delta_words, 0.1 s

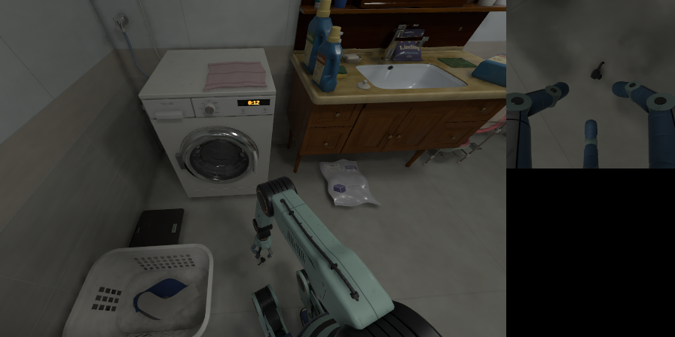R 58 1072 331, 6 99 -16, -65 16 74, 62, tips 0 -39 147, 34 19 147, -33 20 147. Base. Camera 1258, 0 76 65, 100 0 0

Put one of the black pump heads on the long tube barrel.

R right 2 down 57 near 2 tipaway 2 tipleft 1 close 1t500500500i501500500m500500500 B500500500
